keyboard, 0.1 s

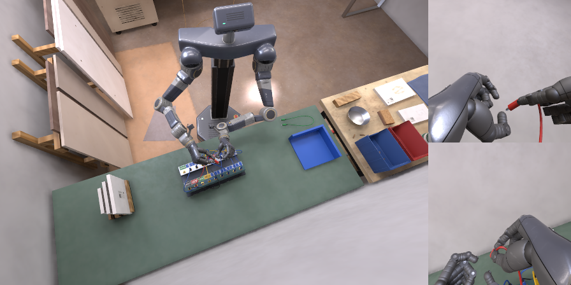R 4 986 268, 90 36 -22, -13 -27 -95, 0, tips 15 36 124, 16 55 125, 7 44 66, -10 42 58, -22 41 52. L 48 1011 277, -37 3 -93, -59 77 26, 14, tips 17 -26 107, 18 -68 108, 7 -44 74, -10 -40 66, -22 -39 60. Base. Camera 2131, 1 94 35, 100 -1 0

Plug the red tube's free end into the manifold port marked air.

L> d3 r6 i1
